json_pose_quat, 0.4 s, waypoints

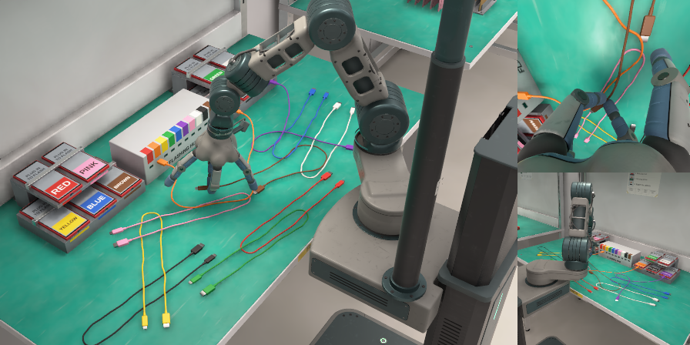R 482 105 62, 12 11 -99, -66 75 0, 0, tips 0 -7 157, 104 0 152, 0 12 158, -104 0 153. Base. Camera -368 1107 1201, 44 -63 -64, -82 -58 0
{"arm": {"position": [0.482, 0.105, 0.062], "rotation": [0.074, -0.353, 0.932, 0.029], "gripper": 0.000, "thumb": [0.000, -0.007, 0.157], "index": [0.104, 0.000, 0.152], "middle": [0.000, 0.012, 0.158], "ring": [-0.104, 0.000, 0.153]}, "base": [0.000, 0.000, 0.000]}

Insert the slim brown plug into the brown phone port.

{"arm": {"position": [0.538, 0.199, 0.056], "rotation": [0.093, -0.035, 0.995, 0.004], "thumb": [0.000, 0.016, 0.141], "index": [0.098, 0.000, 0.155], "middle": [0.000, -0.024, 0.131], "ring": [-0.100, 0.000, 0.155]}}
